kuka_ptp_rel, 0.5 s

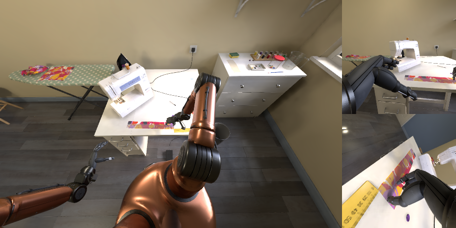R joints 57 59 2 104 -88 -25 -14, 357 -381 15, 10 -10 -99, 74 67 1, 25, tips 12 13 104, 12 66 105, 5 36 62, -9 34 56. L joints 23 62 -1 118 -76 -62 38, 427 53 182, 0 -84 -54, -90 24 -37, 81, tips 13 10 103, 18 -89 104, 3 -89 105, -11 -90 102. Torso joints 203. Camera 30 -52 841, 40 -41 -82, -72 -70 0

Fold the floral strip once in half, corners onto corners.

R: PTP_REL {A1 -0.02, A2 0.34, A3 0.00, A4 -0.18, A5 0.39, A6 0.00, A7 -0.43}
R: GRIP(25.0)
L: PTP_REL {A1 0.03, A2 -0.04, A3 -0.01, A4 0.06, A5 -0.03, A6 -0.04, A7 -0.03}
